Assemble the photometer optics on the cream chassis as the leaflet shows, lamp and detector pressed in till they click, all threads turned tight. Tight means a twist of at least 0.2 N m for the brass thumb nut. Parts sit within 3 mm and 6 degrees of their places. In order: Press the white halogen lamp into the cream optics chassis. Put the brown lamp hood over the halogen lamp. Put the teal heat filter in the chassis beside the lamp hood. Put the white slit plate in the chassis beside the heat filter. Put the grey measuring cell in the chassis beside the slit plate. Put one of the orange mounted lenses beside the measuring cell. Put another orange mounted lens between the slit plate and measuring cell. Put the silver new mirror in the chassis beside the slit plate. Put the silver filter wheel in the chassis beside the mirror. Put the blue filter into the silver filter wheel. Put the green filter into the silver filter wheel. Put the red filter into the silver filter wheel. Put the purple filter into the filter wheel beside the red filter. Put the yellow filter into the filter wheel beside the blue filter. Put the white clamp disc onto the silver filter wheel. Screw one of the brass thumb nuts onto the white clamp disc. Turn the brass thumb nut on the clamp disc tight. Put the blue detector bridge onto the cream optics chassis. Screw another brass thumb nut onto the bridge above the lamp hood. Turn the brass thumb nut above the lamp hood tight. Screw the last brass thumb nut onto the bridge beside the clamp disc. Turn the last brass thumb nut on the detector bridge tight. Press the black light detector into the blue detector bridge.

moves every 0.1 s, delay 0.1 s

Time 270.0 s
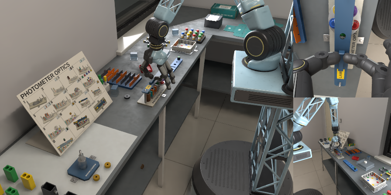C536 R504701569495600503590506458004t500485659i530595676m500512661r470595676e574546608

hold
R500500500t500508495m500487493
Rt500499500m500499500
Rm500501500
Rt500499500
Rt500499500m500502500
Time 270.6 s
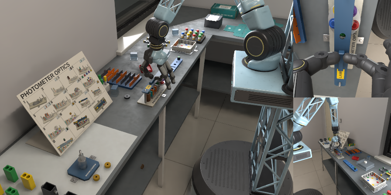C536 R504701569495600503590506458004t500484659i530595676m500512661r470595676e574546608

Rt500498500m500502500
Ri500508496m500503500r500508496
Rt500499499i500518490m500502499r500517491
R499497499t500500499i500520488r500520487
R499493497i500518488r500519487
